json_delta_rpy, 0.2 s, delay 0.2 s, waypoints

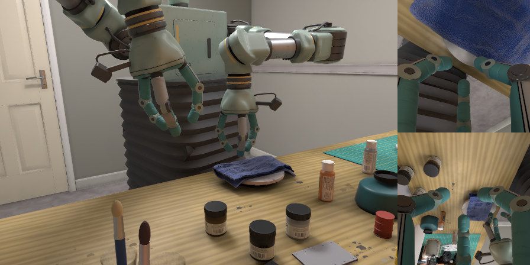R 408 -306 177, 6 25 -97, -74 67 13, 42, tips 0 -29 147, 25 15 146, -25 14 147. L 336 -68 62, 0 0 -100, 79 -62 0, 33, tips 0 24 147, 22 -13 146, -21 -12 147. Camera 806 -587 276, -75 62 -24, 64 76 -3

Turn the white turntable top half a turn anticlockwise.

{"right": {"position": {"x": 0.2, "y": 0.0, "z": -0.9}, "rotation": {"roll": 0.0, "pitch": -0.6, "yaw": 0.0}, "thumb": {"thumb_x": 0.0, "thumb_y": 0.1, "thumb_z": 0.8}, "index": {"index_x": 0.4, "index_y": -0.5, "index_z": -0.1}, "middle": {"middle_x": 0.0, "middle_y": -0.1, "middle_z": 0.1}}, "left": {"position": {"x": 0.0, "y": 0.0, "z": -24.0}, "grip": 0.09, "thumb": {"thumb_x": 0.0, "thumb_y": -11.3, "thumb_z": 0.0}, "index": {"index_x": -8.4, "index_y": 4.3, "index_z": 0.1}, "middle": {"middle_x": 10.7, "middle_y": 6.3, "middle_z": 0.2}}}
